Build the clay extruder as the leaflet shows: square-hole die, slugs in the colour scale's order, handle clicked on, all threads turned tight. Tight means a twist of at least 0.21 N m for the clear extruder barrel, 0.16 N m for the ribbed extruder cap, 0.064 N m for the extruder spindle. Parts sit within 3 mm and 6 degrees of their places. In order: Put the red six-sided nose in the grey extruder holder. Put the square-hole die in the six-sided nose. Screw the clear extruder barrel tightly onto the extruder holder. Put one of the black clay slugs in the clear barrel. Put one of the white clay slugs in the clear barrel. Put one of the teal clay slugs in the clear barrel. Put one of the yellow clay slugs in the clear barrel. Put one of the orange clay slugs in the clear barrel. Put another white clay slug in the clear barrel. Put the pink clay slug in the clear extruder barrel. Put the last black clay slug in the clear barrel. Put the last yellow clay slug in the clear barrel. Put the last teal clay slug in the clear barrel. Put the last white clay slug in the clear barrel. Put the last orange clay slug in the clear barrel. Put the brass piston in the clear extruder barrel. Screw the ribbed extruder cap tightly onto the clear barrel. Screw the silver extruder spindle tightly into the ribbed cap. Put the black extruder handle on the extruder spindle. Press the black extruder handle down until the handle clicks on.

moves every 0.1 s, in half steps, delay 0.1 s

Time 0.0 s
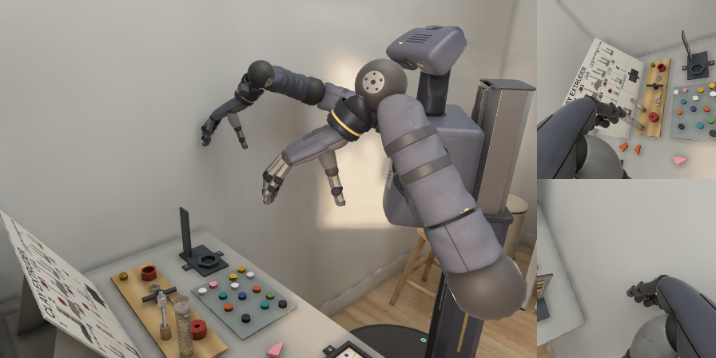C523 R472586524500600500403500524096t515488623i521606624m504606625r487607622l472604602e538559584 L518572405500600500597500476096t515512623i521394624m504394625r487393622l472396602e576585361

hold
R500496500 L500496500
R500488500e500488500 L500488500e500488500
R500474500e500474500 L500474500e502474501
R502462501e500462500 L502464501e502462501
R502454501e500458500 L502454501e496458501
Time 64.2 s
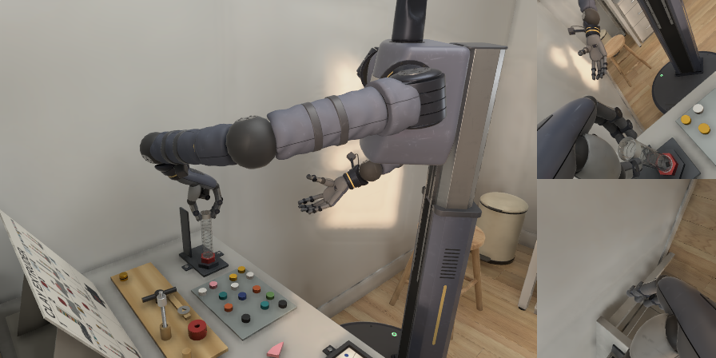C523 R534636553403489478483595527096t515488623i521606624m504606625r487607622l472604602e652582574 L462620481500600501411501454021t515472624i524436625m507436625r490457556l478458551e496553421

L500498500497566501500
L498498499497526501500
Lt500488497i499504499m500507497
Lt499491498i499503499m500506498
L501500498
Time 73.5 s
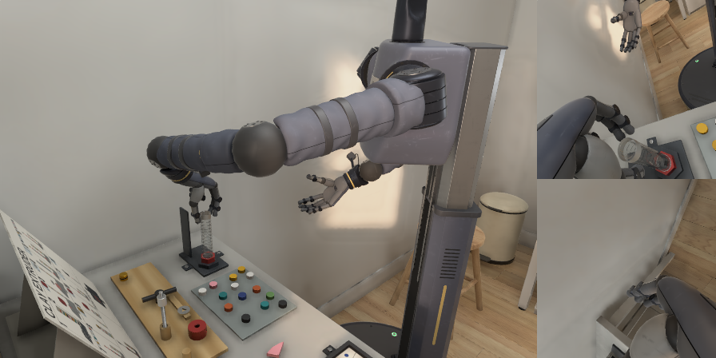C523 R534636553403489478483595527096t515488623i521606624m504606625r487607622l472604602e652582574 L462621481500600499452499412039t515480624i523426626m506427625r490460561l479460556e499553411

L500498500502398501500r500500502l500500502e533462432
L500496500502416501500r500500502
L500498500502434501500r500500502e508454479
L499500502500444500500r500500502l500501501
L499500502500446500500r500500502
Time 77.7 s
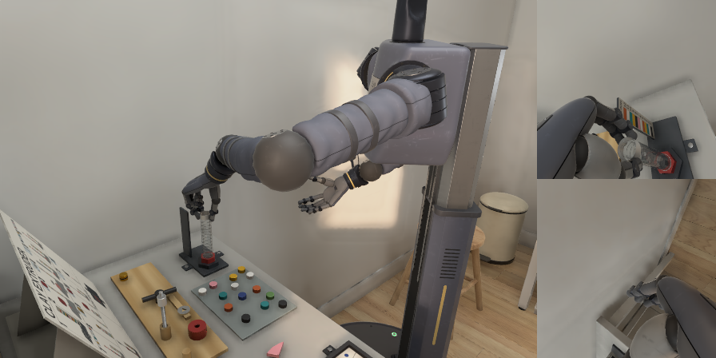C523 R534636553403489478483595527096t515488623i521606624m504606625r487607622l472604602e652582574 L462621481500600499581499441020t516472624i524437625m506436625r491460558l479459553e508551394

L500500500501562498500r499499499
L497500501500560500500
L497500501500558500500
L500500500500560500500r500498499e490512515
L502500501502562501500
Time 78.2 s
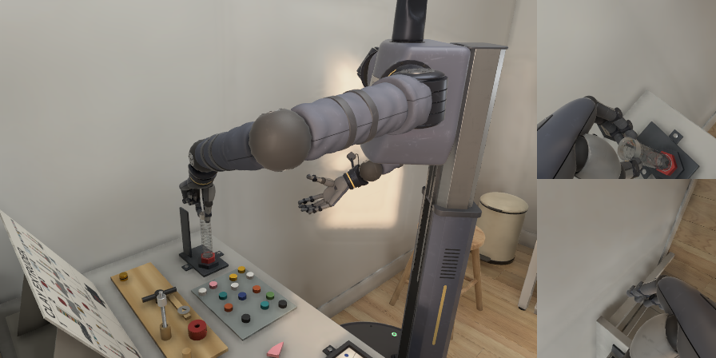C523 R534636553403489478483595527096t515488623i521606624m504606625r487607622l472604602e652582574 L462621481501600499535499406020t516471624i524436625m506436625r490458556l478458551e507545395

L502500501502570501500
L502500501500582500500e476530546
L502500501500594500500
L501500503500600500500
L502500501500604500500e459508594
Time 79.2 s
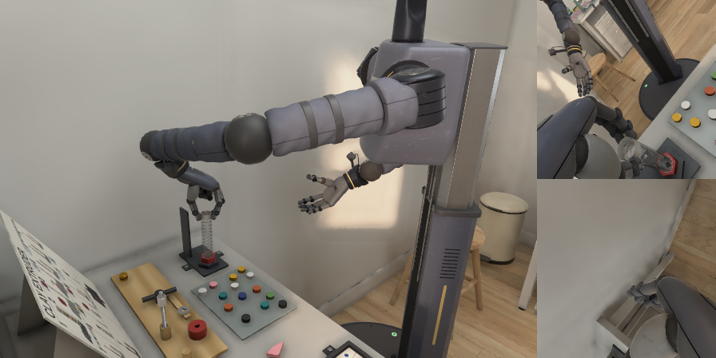C523 R534636553403489478483595527096t515488623i521606624m504606625r487607622l472604602e652582574 L462621481501600501403501474020t516471624i524436625m506436625r490457556l478458551e494553429

L499500497
hold
hold
hold
L499500502500502500500t499490497i499506498m500504498
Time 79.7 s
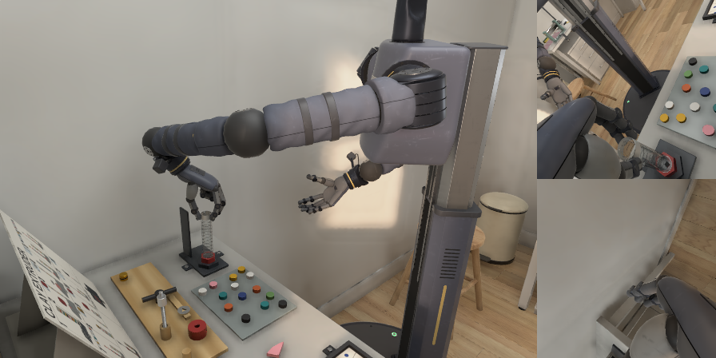C523 R534636553403489478483595527096t515488623i521606624m504606625r487607622l472604602e652582574 L462621481501600500400501491020t516471624i524436625m506435625r490457556l478458551e493553434

L500500500t500497499i500502499m500501499
Lt500501500i500499500m500499500
L500500500500492500500t500502500i500498500m500498500
L500500500499456502500t500503500i500496500m500497500e505498462
L500500500499418502500t500504500i500495500m500496500
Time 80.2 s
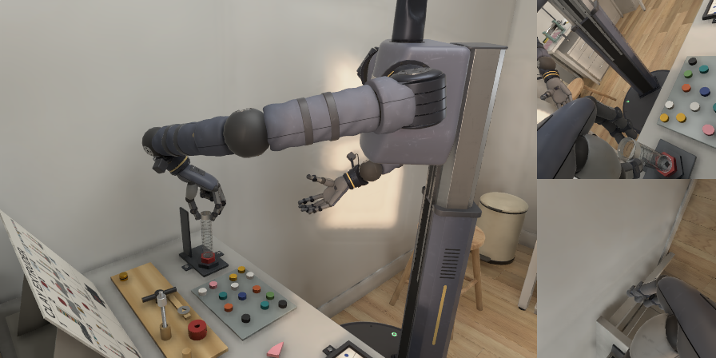C523 R534636553403489478483595527096t515488623i521606624m504606625r487607622l472604602e652582574 L462621481501600500401500490024t515473624i525435625m506434625r490457556l478458551e493553434

L499500497500400500500t500506500i500493500m500494500r500502504l501502502e521500406
L501500498502396501500i499494500l501503503
L500498500502394501500m500496500r500502507l500502506
L499498502502394501500r500500504l500501503e539490406
L500498500502394501500r500500503l500500502
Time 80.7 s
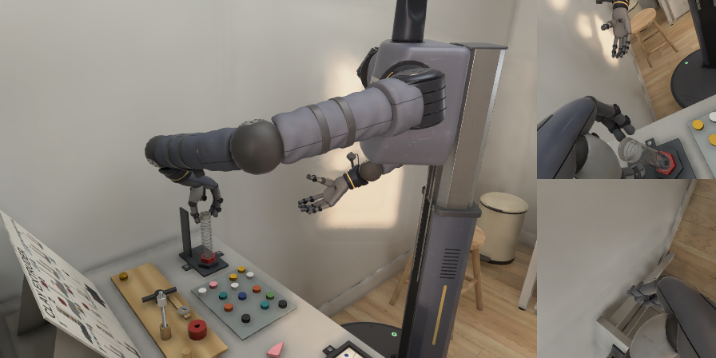C523 R534636553403489478483595527096t515488623i521606624m504606625r487607622l472604602e652582574 L462621481500600499443499418037t515479624i524427625m506427625r490459560l479461554e499553411

L500498500502398501500r500500502l500500502e533460432
L500500500502416501500
L500498500502436501500r500500502e507452481
L502500501502446501500r500500502l501500502
L500498500500448500500
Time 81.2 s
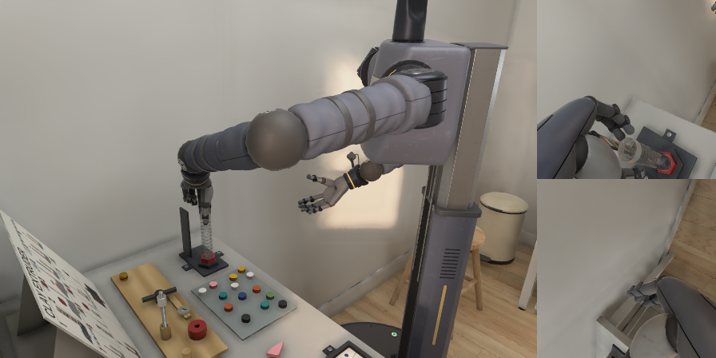C523 R534636553403489478483595527096t515488623i521606624m504606625r487607622l472604602e652582574 L462621481500600499522499403039t515480624i524427625m506426625r490459564l478461558e505543396

Re499500502 L502500501501448498500r500501501e505492494
L502500501501446498500e511530487
L500502500500446500500e515554483
L496500498499440502500e513562491
L496500498499426502500
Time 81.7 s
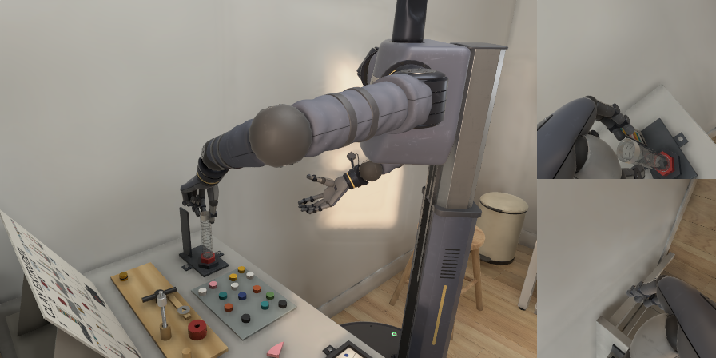C523 R534636553403489478483595527096t515488623i521606624m504606625r487607622l472604602e652582574 L462621481501600500565499424039t515480624i524427625m506426625r490460566l479461559e507544394

L497498501499414502500
L499498502500406500500
L497500501500400500500e470534561
L498502499499396502500
L500500500499400502500e469534583
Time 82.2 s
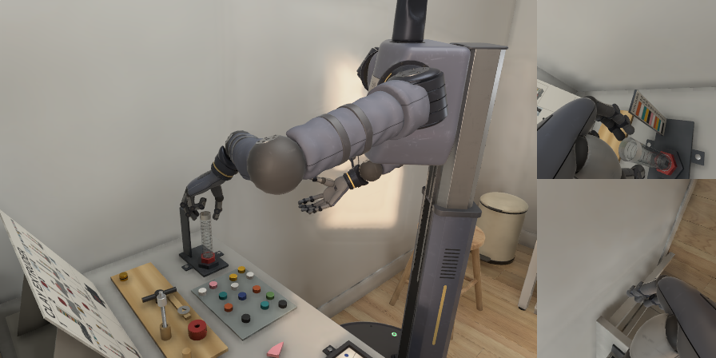C523 R534636553403489478483595527096t515488623i521606624m504606625r487607622l472604602e652582574 L462621481501600500600499494039t515480624i524427625m506426625r490460566l479461559e505557401

L502500501498434499500
L502500501498474499500
hold
hold
hold
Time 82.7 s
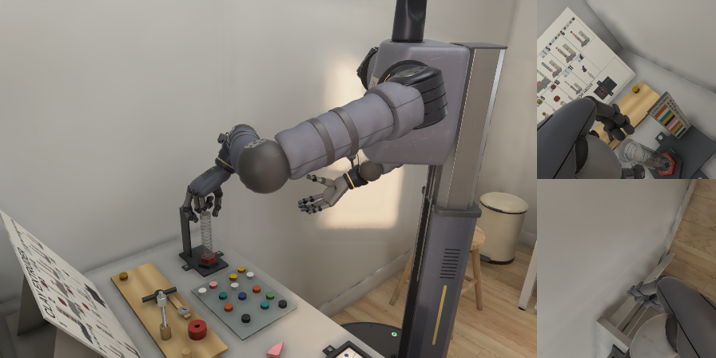C523 R534636553403489478483595527096t515488623i521606624m504606625r487607622l472604602e652582574 L462620481500600500591500542039t515480624i524427625m506426625r490460566l479461559e501562413

hold
Lt500495500i500504500m500504500
hold
hold
Lt500496500i500504500m500504500
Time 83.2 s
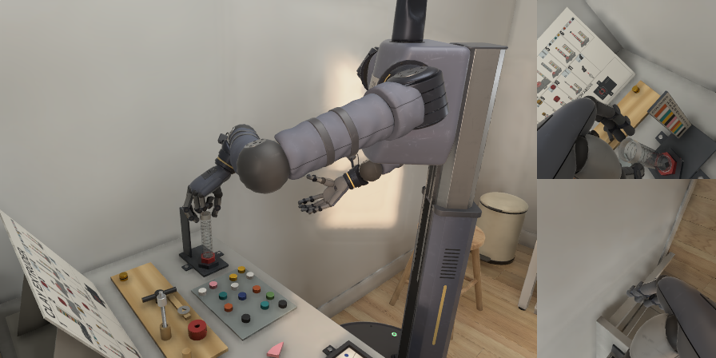C523 R534636553403489478483595527096t515488623i521606624m504606625r487607622l472604602e652582574 L462621481500600500591500542033t515477624i524429625m506429625r490460566l479461559e501562413

Lt500496500m500504500
Li500504500m500504500
Lt500496500i500504500m500504500
Lt500501500m500504500
Lt499500500i500499500m500499500
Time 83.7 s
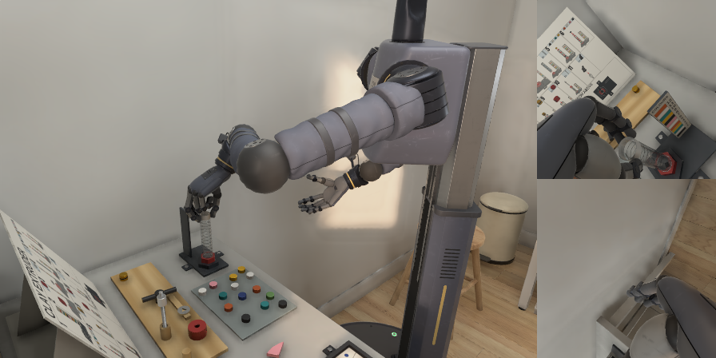C523 R534636553403489478483595527096t515488623i521606624m504606625r487607622l472604602e652582574 L462621481500600500591500542024t515473624i524434625m506434625r490460566l479461559e501562413

Lt500494498i500501499m500501499
Lt501487497i499503499m500502499r500500497l500500498
Lt501485496i499506499m500506498
L500500500500520500500i499507499m500507498r500500497l501500497
L500502500500560500500r500500497l501499497e515476451
